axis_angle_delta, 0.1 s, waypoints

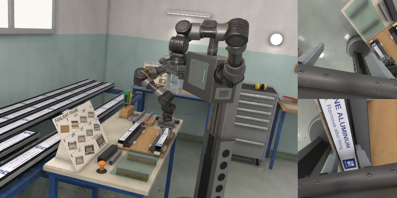R 279 -62 872, 0 0 -100, 81 -59 0, 40. L 487 369 1310, 0 0 -100, 0 -100 0, 110. Base. Camera 1107 1550 1593, -38 -89 -25, -93 36 11

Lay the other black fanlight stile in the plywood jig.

right position: 0.0 0.0 -0.6; rotation: 0.76 -0.54 -0.36 1.0; gripper: 3.0
left position: 0.0 -0.1 0.0
base: 0.1 0.0 0.0
